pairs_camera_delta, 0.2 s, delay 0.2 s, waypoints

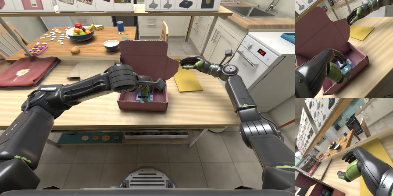R 203 -192 626, -99 10 14, 1 -77 63, 42, tips 15 18 124, 21 76 125, 4 75 125, -12 75 122, -27 78 109. L 1 -11 508, 14 61 78, -27 78 -57, 42, tips 15 -18 124, 24 -75 126, 6 -75 125, -10 -40 66, -21 -39 60. Base. Head 0 50. Camera 1301, 0 -64 -77

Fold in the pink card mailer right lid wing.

R: position x=-1 y=+0 z=+0 rotation rx=+0.0 ry=+0.1 rz=+0.0 grip=+1 thumb thumb_x=+0 thumb_y=+0 thumb_z=+0 index index_x=+0 index_y=+0 index_z=-1 middle middle_x=+0 middle_y=-1 middle_z=+0 ring ring_x=+0 ring_y=+0 ring_z=+0 little little_x=+0 little_y=+0 little_z=-1 | L: position x=+6 y=+2 z=-1 rotation rx=+0.1 ry=-1.7 rz=+1.8 grip=+1 thumb thumb_x=+0 thumb_y=+1 thumb_z=+0 index index_x=+0 index_y=+0 index_z=+0 middle middle_x=+0 middle_y=+0 middle_z=+0 ring ring_x=+0 ring_y=+0 ring_z=+0 little little_x=+0 little_y=+0 little_z=+0 | base forward=+0 left=+0 turn_left=+0.0
